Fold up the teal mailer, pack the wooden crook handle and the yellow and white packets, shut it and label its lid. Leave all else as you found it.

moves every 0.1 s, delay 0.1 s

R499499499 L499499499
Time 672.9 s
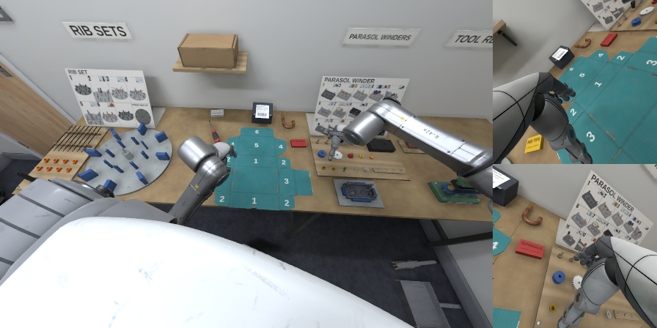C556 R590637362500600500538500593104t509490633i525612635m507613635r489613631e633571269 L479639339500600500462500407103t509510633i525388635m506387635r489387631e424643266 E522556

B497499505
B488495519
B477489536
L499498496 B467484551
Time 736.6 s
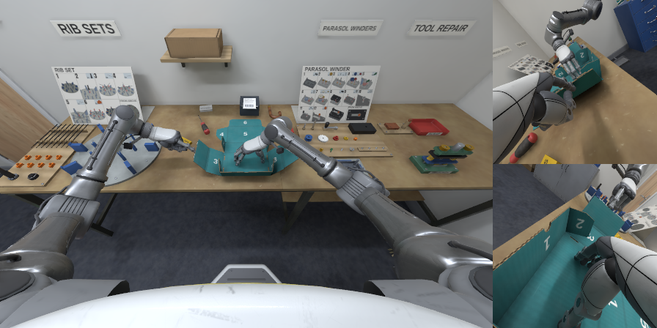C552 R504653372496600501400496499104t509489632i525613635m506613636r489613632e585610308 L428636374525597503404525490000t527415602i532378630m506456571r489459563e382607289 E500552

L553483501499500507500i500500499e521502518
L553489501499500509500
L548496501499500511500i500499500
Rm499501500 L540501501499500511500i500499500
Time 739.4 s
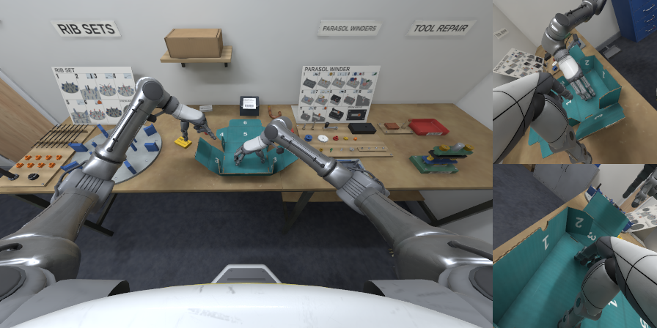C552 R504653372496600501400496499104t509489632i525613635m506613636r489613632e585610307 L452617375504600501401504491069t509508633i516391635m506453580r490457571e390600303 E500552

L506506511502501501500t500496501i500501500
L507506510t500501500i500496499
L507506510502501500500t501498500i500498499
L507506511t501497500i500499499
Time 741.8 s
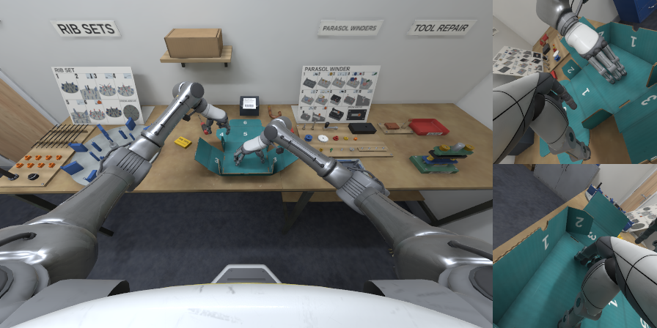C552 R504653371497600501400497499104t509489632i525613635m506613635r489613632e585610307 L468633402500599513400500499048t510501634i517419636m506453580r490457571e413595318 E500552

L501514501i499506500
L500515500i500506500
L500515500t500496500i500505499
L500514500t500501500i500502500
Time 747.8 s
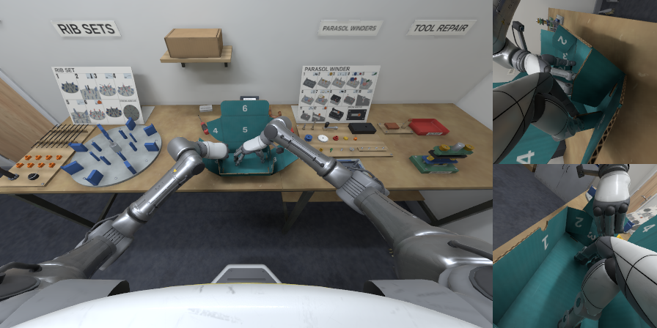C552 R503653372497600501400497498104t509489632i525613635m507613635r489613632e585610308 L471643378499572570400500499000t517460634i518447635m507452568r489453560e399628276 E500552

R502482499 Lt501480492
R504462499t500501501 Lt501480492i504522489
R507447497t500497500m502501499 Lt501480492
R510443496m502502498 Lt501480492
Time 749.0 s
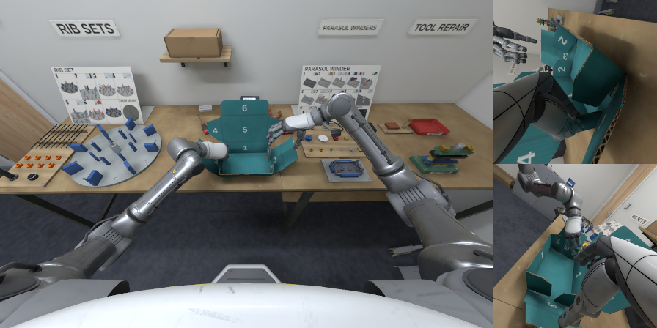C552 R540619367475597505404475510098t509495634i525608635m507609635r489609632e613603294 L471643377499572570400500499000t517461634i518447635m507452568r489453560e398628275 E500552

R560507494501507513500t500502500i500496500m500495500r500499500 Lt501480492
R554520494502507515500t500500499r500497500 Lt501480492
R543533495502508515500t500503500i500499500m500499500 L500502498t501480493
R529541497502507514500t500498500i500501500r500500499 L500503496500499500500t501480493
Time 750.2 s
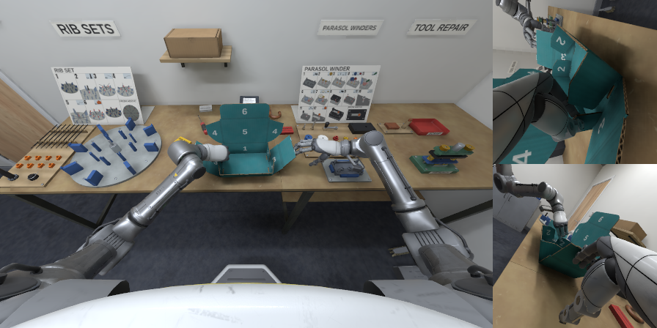C552 R561638364449585515419447524088t510499634i525603636m506603635r489604631e619617268 L471644375498571570400500497000t517460633i518447635m507452568r489453560e399630273 E500552

R479496497501506503500 Lt501480493
R474493493499511499500 Lt501480493
R470490491499516496500e494514481 Lt501480493
R474492491499517496500 Lt501480492
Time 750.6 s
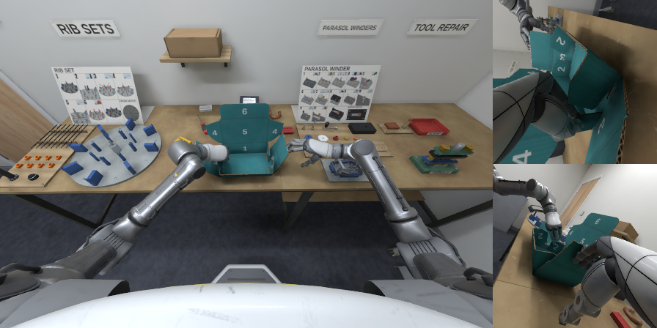C552 R550636363449584522424445534089t510498634i525603635m506604635r489604631e616622264 L471644375498571570400500497000t517460634i518447635m507452568r489453560e399630273 E500552

R480495492499517497500 L499503499t501480492
R482496493499517497500 Lt500480492
R482497493498517497500 Lt500481492
R482497493498517497500 Lt500481492
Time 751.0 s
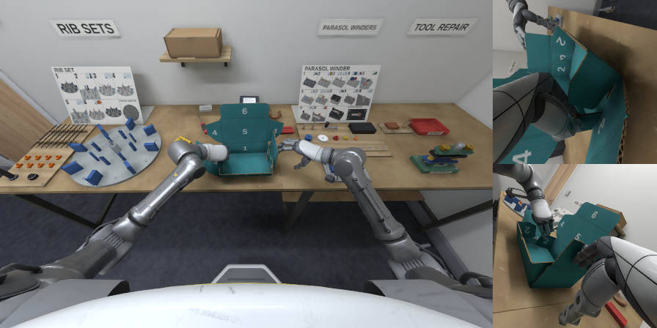C552 R542634360461586531433450554089t510498634i525603636m506604635r489604631e610629256 L471644375498571570400500497000t517460634i518447635m507452568r489453560e399630273 E500552

R482498494498517497500 Lt500481493
R483500495497517497500i499501500 Lt500480493
R483501495497517497500 Lt500480493
R483502495497517497500 Lt500480493
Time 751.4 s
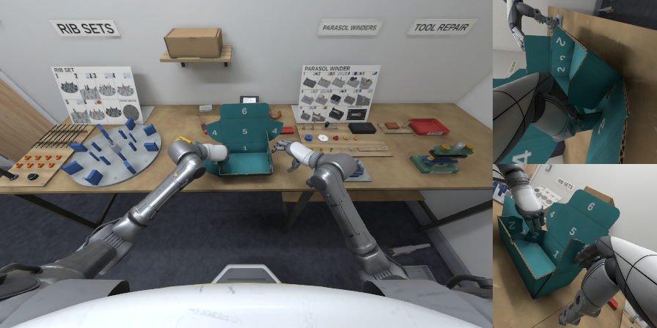C552 R536633358472589536447455572088t510498634i524602636m506604635r489604631e594639251 L471644375498571570400500497000t517461634i518447635m507452568r489453560e399630274 E500552

R483503496497517497500i501503499 Lt500480492
R482503497496516497500i502503499e457508499 Lt500480492
R482503498496516498500i503503499e469504503 Lt500480492
R483504498496517498500i503502500e477502506 Lt500480493
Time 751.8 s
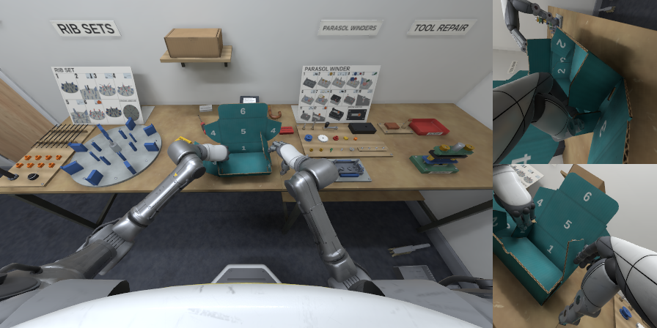C552 R530634357484591538466459585089t510498634i523603635m506604635r489604631e574645249 L471644376498571570400500497000t517460634i518447635m507452568r489453560e400630274 E500552

R483505498495518498500e482500510 Lt500481493
R482506500495518498500i503502500e486498514 Lt500480493
R484506501496516498500i502497500m500498500r500498500e490498516 Lt500480492
R489505502497510499500t500503500i501496501m500497500e495498514 Lt500480492
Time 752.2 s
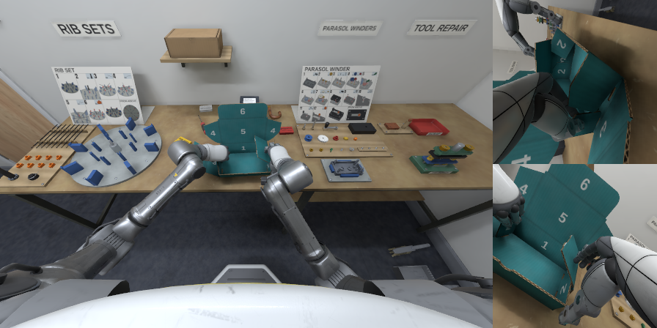C552 R523635356495593536491464593090t510498634i524605635m506604635r489604631e565645252 L471644376498571570400500497000t517461634i518447635m507452568r489453560e400630274 E500552

R494504503498505499500i501494501m500495500r500495500e501498511 Lt500480492
R497503503499502499500e507498509 Lt500481493
R498504503500500499500t500502499i501495500m500496500r500495500e511498508 Lt500481493
R499505503500499499500t500498500m500497500e513498507 Lt500481493
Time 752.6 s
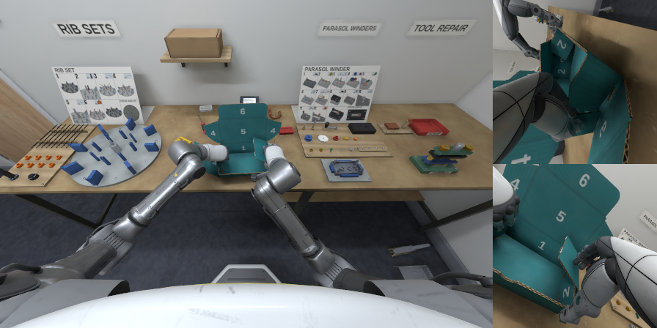C552 R521635358499593536499464593083t510501634i523600635m506599635r489599631e565644256 L471644376498571570400500497000t517460634i518447635m507452568r489453560e400630274 E500552

R499504503500499499500t500504500i501498500m500499500r500496500e513497508 Lt500480493
R499504502500499499500t500514501i501494501m500497500e512497508 Lt500480493
R499504503500499500500t501524501i501490501m500495500e512497507 Lt500480492
R500503503500499500500t500521500i501489501e512497507 Lt500480492
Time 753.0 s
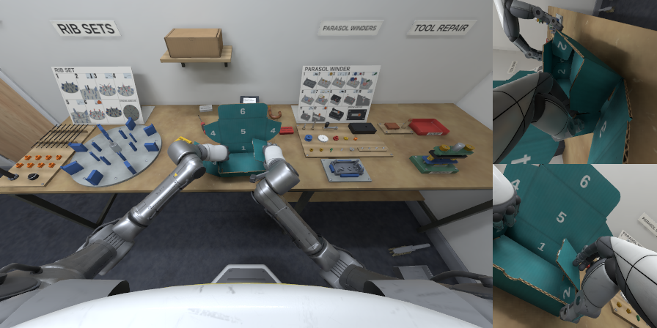C552 R521636359499592538499462592073t511507635i523597636m506595635r489595631e570643258 L471644376498571570400500497000t517460634i518447635m507452568r489453560e400630274 E500552

R500503502500499499500t500518498i500486499m500492499r500499500e510497506 Lt500480492
R500503502501499499500t500517496i500483498m500489499r500495500e507498503 Lt500481493
R500503502501500500500t500515496i500483498m500487499r500492500e503499501 Lt500481493
R500503501t500508498m500490500r500490500 Lt500481493
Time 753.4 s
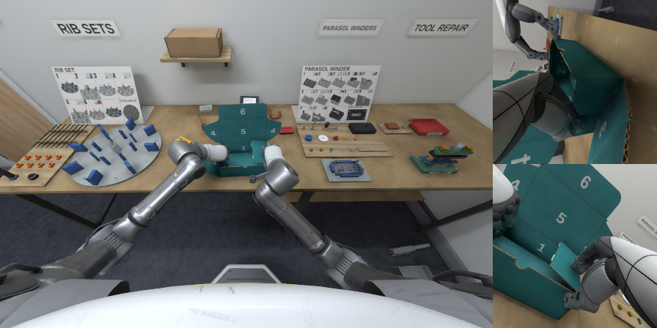C552 R520636360499591541498459591043t515526633i524584635m506584635r489591631e574642260 L471644375498571570400500497000t517460634i518447635m507452568r489453560e400630273 E500552

R499503501498500500500t499503499i500493499m500495500r500492500 Lt500481492
R499504501495500499500t499499500i500498500m500501500r500497500 Lt500481492
R498505501493499499500t499495501i501501501m500503501 Lt500481493
R498506502492499500500t498490501i501507501m500508501r500505500e501496514 Lt500480493
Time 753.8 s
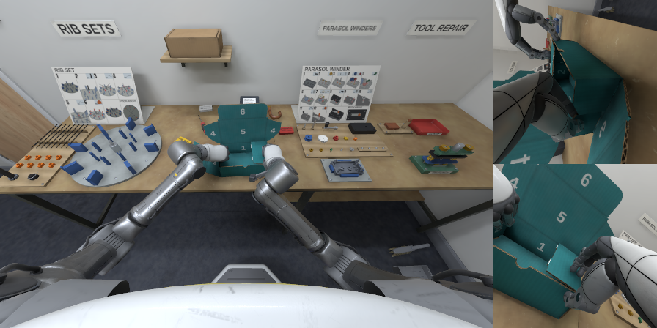C552 R520637360499593538498462593038t514525633i524580635m506579634r489583631e573642261 L471644376498571570400500497000t517461633i518447635m507452568r489453560e400630274 E500552

R498507501493500500500t498490501i501508501m501508502e504495515 Lt500480493
R499507501495500499500i501507500m501509502e502497509 Lt500480493
Ri500504500m501508503 Lt500480493
Ri500501500m501509504 Lt500480492
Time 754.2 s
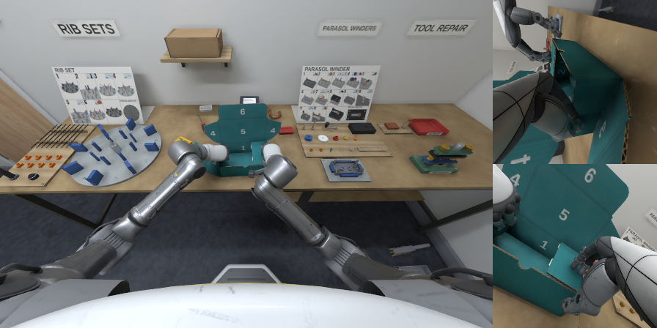C552 R520637360499595532498468595054t513515634i525588636m506583633r489588631e574641266 L471644376498571570400500497000t517461634i518447635m507452568r489453560e400630274 E500552

Ri500499500m502509504 Lt500480492i504522489
Ri500498500m502509504 L501501499t500487496i503515494
Rm502509504 L501500499t500497499i501504499
L501499500t500501500i500499500
Rm501508503 L501498500
Lt500500499i500498500
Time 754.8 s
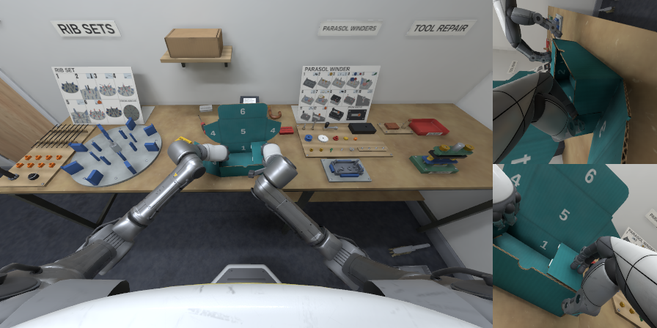C552 R520637360499595533498467595057t513514634i525587636m507587635r489588631e574641266 L471644376498571570400500497000t516463634i518447635m507452568r489453560e400630274 E500552

Lt500499499
Rm500506503 Lt500501500i499492501
Lt500504500i498485500m500501505r500502504
Rm500504503 Lt499504500i497479500m500501506r500501505
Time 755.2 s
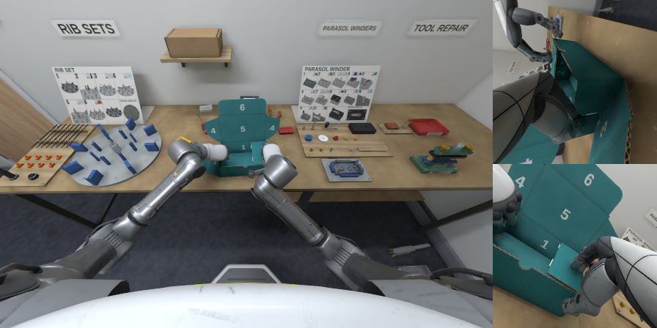C552 R520637360499595533498467595058t513514634i525587636m507589635r489588631e574641266 L471644376498572570400500497000t516465634i519447635m507452568r489453560e400629274 E500552

Rm500504502 Lt500502500i499490499m500500506r500501506
Rm500503502 Li500498500m500502505r500501506
Lt500498500m500502504r500501505
Rm500502501 Li500503500m500501504r500501504
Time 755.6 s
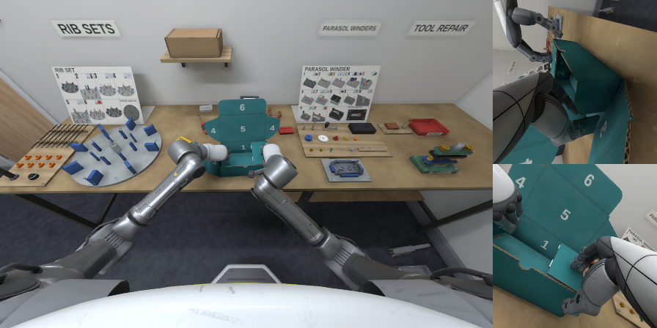C552 R519637360499595533498467594058t513514634i525587636m507589636r489588631e574641266 L471644376498572570400500497009t515468634i517431635m507453575r489455567e400629274 E500552

Lr500501502
hold
Lm500499501
Rm500501502 Lm499499501
hold
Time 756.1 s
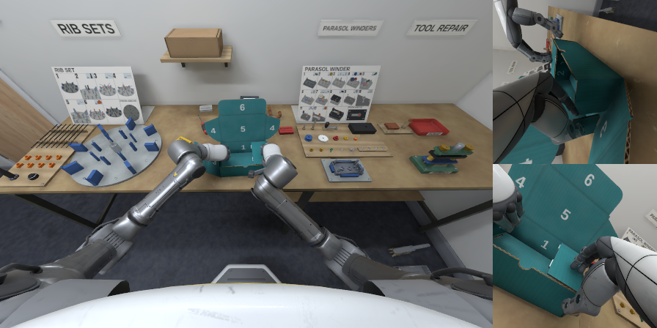C552 R519637360499595533498467595058t513514634i525587636m507589636r489588631e574641266 L471644376498572570400500497006t516467634i517434635m507454579r489457571e400629274 E500552

Rm500500502
Rm500500501
L501498498t500502500i500498500
Rm500499501 L501493493
L501487488t499503500i499496500
L501481482i499496500
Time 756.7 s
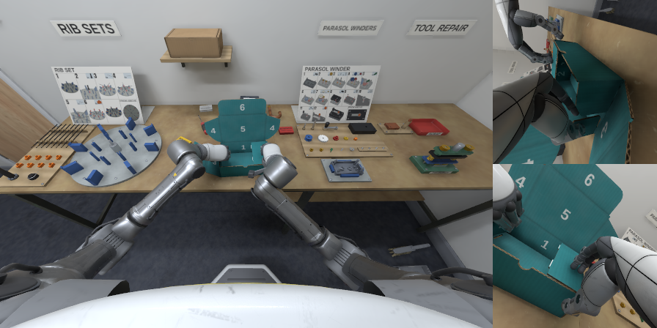C552 R519637360499595533498467595057t513514634i525587636m506589635r489588631e574641265 L471642374498572570400500497008t516468634i517433635m506453580r489457571e399629273 E500552

L500476479499500500500i499496500
Rm500498501 L499470480t500502500i500496500e494497501
L495469485495500498500e491492507
L485473494486501494500t500503500i500496500e482481516
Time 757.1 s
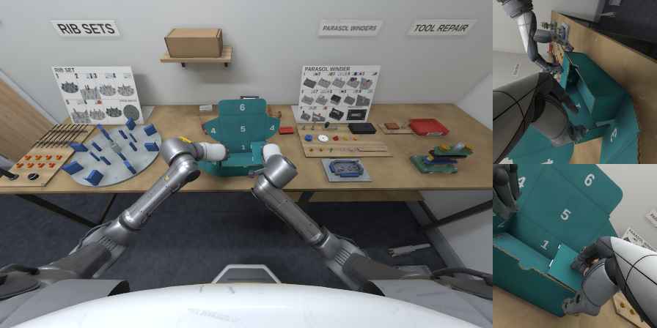C552 R519637361499595533498467595057t513514634i525587636m506589635r489588631e574641266 L471632366498572569400500497013t515470634i517429635m506453580r489457571e397629272 E500552

Rm500497501 L475479501478502490500
L471483505475502488500
Rm500497501 L470485506475501488500t500502500i500498500
Rm500497501 L471485506475501488500
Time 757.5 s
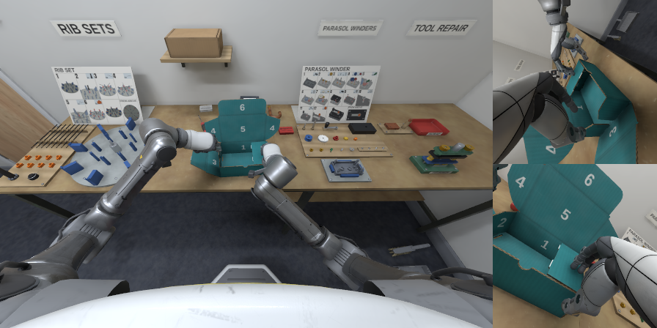C552 R520637361499595533498467595057t513514634i525587636m506588635r489588631e574641266 L462624364509588547401512497017t515473634i517425635m506453580r489457571e387619279 E500552

Rm500496501 L473486505477501489500t500502500
L477489505480501491500i499499500
L482491504484501493500
L488494503488501494500
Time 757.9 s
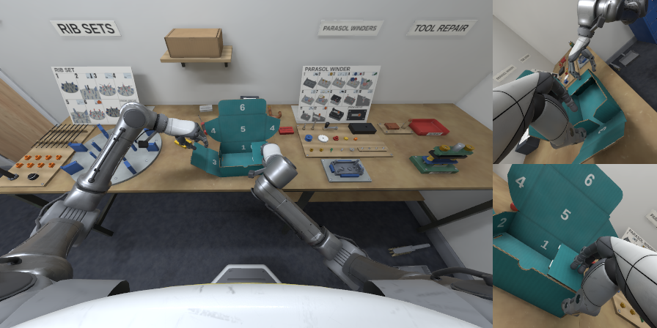C552 R520637360499595533498467595057t513514634i525587636m506588635r489588631e574641265 L451619365525596516404526492020t514475634i517424635m506453580r489457571e381609285 E500552

L492496501492501496500
Rm501496501 L496497500
Rm501495501
hold
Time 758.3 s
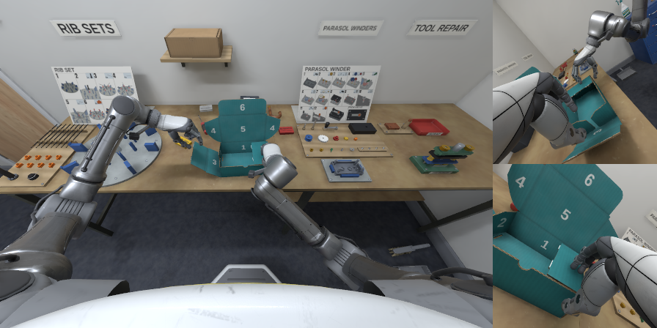C552 R520637360499595533498467595057t513514634i525587636m506588635r489588631e574641265 L447617365531595503406531490020t514475634i516424635m506453580r489457571e381606288 E500552

hold
L501500500
hold
Rm500494501 L502499500
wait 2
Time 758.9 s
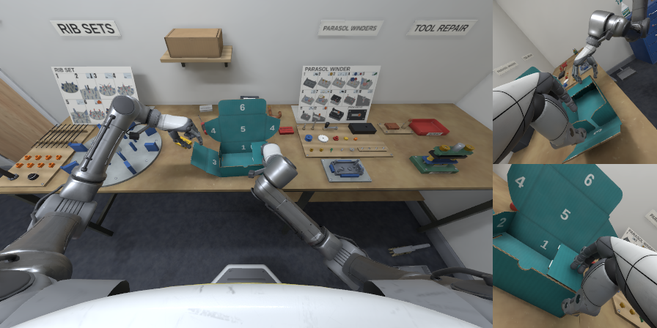C552 R520637360500595533498467594057t513514634i525587636m507588636r489588631e574641265 L447617365531595503406531490020t514475634i516424635m506453580r489457571e381606288 E500552

Rm500494500 L501500499
Lt500502501i500497501m500500502
Lt498511502i501487502m500499515r500502509
Lt496523501i502476501m499483539r499498531
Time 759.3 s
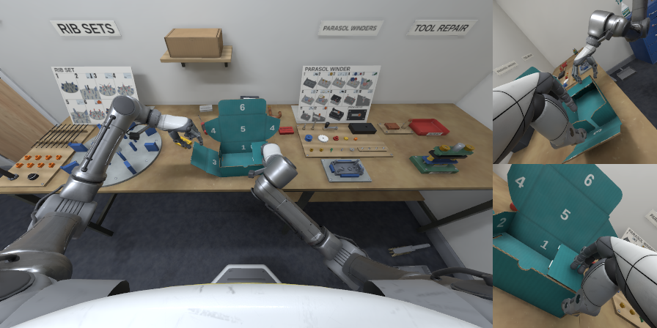C552 R520637360500594533498467594057t513514634i525587636m506588636r489588631e574641265 L447617365531595503406531490023t514476634i516421636m506453581r489457571e381606288 E500552

Lt495529499i505475500m498448550r498466555
Lt496524497i504482498m499439536r499436549
Rm501494500 Li506488498m501461515r501441525
Lm502480501r501463503
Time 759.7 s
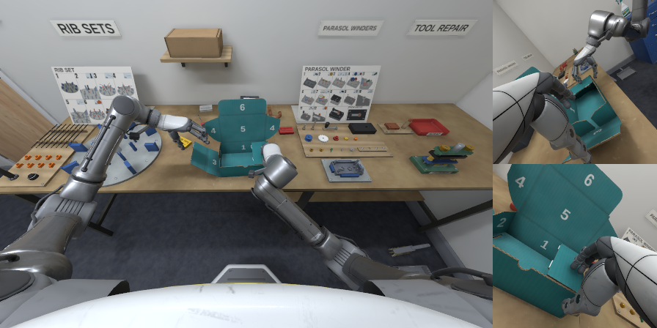C552 R520637360500595533498467594057t513514634i525587636m506588636r489588631e574641265 L447617365531595503405531490095t509507634i521393636m505399636r488411633e381606288 E500552

Lm501492499r501485498
Lt500498501i501502501m501497499r500496499
Rm500493500 L497500499
L492502499i501500500m500501500r500501500
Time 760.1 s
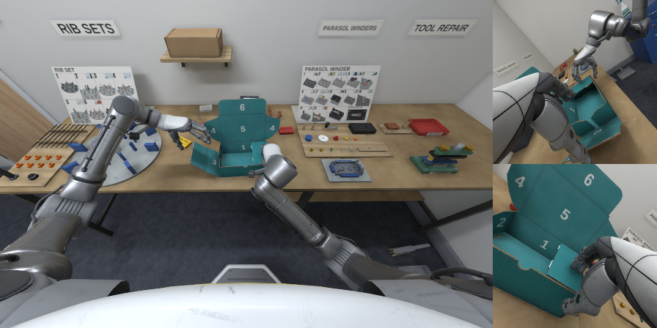C552 R520637360500595533498467594057t513514634i525587636m507588635r489588631e574641265 L447617365531595503405531490103t509509633i525389635m506389635r489389631e381606288 E500552

Rm500493500 L489503499500500501500t501496500i500502500m500503500r500503500
Rm500493499 L488503499t500497501i500501500m500501500r500505500
L488504498t500501500r500501500
L489504498t500498500i500502500m500503500r500501500
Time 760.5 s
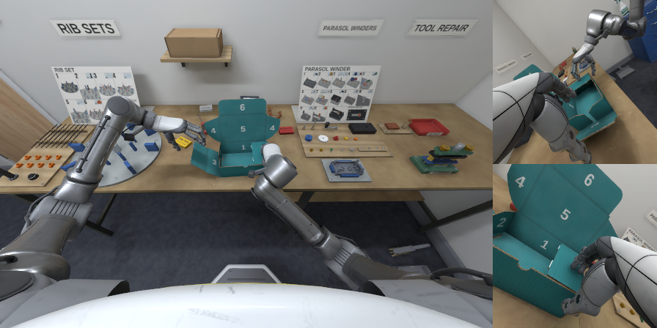C552 R520637360500595533498467595057t513514634i525587636m506588635r489588631e574641265 L442618365530595504405531490098t509506634i525391636m507391635r489393631e379606286 E500552

L488503499499500501500i500505500m500505500r500504500
L488503499t501497500i500505500m500505500
L489503498500500501500t500498499i500504499m500505500r500505500
L489504498t501497500i500504500m500505500r500505500
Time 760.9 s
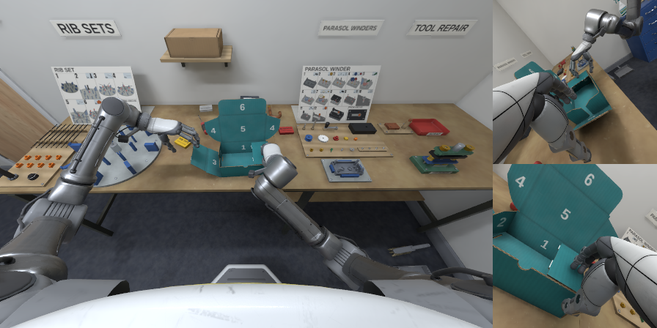C552 R520637360499595532498468595057t513514634i525587636m506588635r489588631e574641265 L436620364530595503405530490090t510503634i525396636m507396635r489397631e377605284 E500552

Rm501492500 L488503499500500501500t501497500i500505500m500505500r500505500
L488503499t501495500i500506500m500505500r500505500
L489504499500500501500t501493500m500505500r500505500
L489506498t501496500i500505500m500505500r500504500
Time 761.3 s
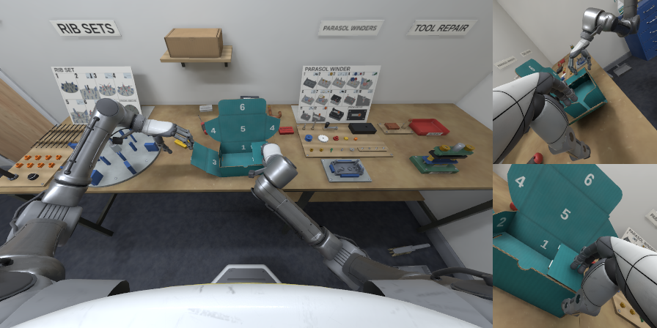C552 R520637360500595532498468595057t513514634i525587636m507588635r489588631e574641265 L431622364529596503405529490078t511498634i525403635m506403635r489403631e375605282 E500552

L490508498t501496500i500505500m500505500r500504500
L491511499500500499500t501496500i500505500m500504500r500503500
L493519499500500498500t501496500i500504500m500503500r500503500
L496528499501500496500t501496500i500502500m500502500
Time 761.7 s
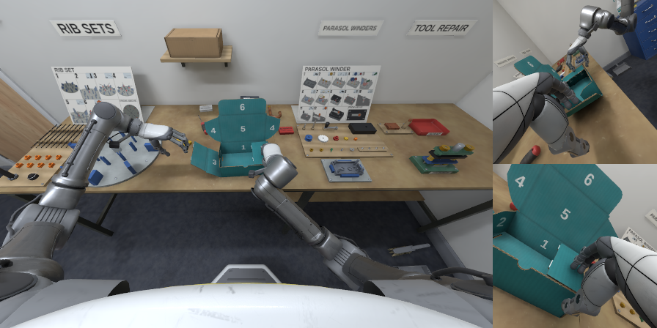C552 R520637360500595532498468595057t513514634i525587636m507588635r489588631e574641265 L426627364530595503405530490067t512492634i525409635m506409635r489408631e374605281 E500552

L502528500t500497500i500502500
Rm500491501 L507521500t500490500i500506500m500503500
L513512500500500500500t500499500i500500501m500501500
L516504500t500501500i500498500
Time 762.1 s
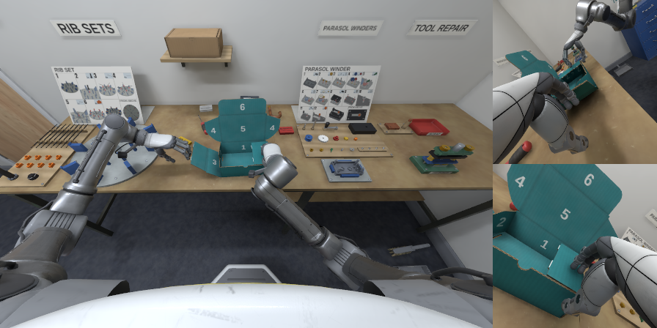C552 R520637360500595533498467595057t513514634i525587636m507587636r489588631e574641265 L427638364533594503406533490056t513485634i525414635m506411635r489409631e377610278 E500552

Rm500491500 L519498502501500496500m500499500
Rm500491499 L521495503501500490500t500501500
L524493504501499488500
L526492504501500490500
